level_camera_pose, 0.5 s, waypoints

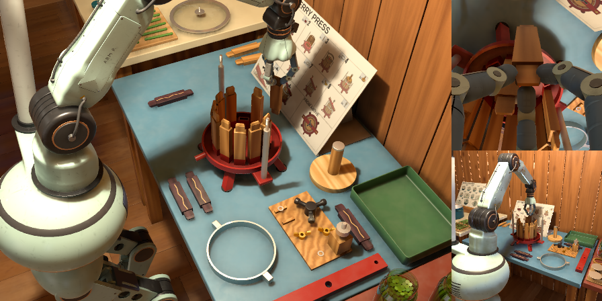R 125 919 1113, 0 100 1, 47 0 -88, 15, tips 0 -19 145, 16 9 146, -9 5 142. Base. Camera 1136, -1 73 68, 100 1 0
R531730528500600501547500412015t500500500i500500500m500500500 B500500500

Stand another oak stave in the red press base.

R525723510500600500461500408001t500507497i492492495
